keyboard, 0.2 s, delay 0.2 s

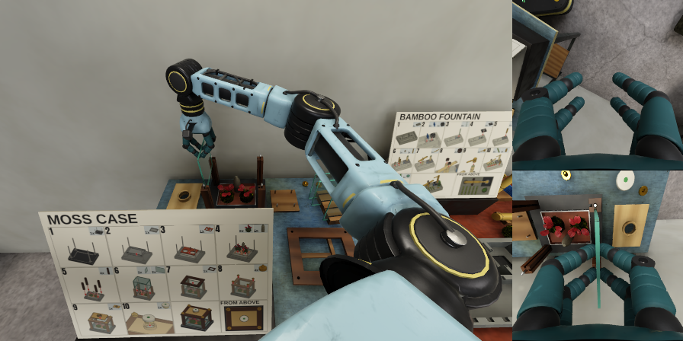R -171 373 474, -3 100 1, -100 -3 0, 0, tips 18 -7 129, 19 7 130, -19 7 130, -19 -6 130. L -550 403 -23, 0 100 1, -84 0 -55, 36, tips 19 26 131, 19 -26 131, -19 -26 131, -19 26 131. Base. Head -39 44. Camera 655, 0 70 72, 100 0 0

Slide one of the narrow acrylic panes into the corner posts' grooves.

R> f34
